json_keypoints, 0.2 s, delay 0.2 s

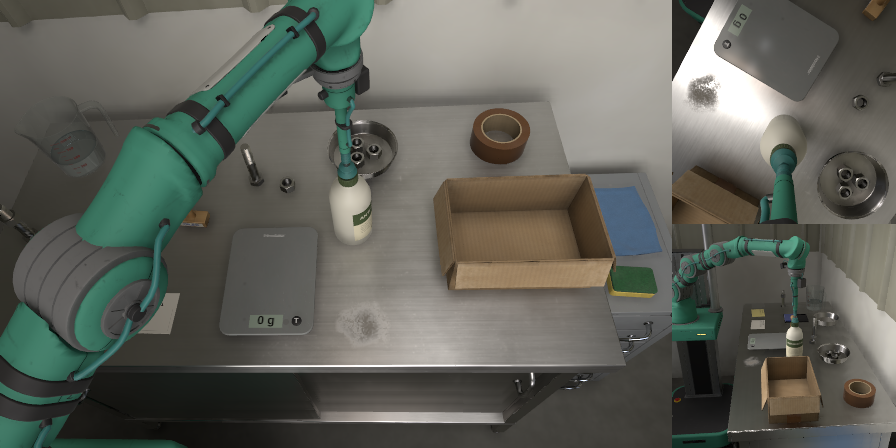R 453 590 188, 0 0 -100, -64 76 0, 40. Camera 499 89 829, -8 53 -85, 100 2 -8
{"arm": {"points": [453.1, 590.7, 308.4, 472.7, 567.3, 188.6, 434.0, 613.2, 188.3]}}

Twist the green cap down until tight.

{"arm": {"points": [454.2, 589.3, 312.2, 483.5, 582.7, 192.2, 425.2, 596.8, 192.2]}}
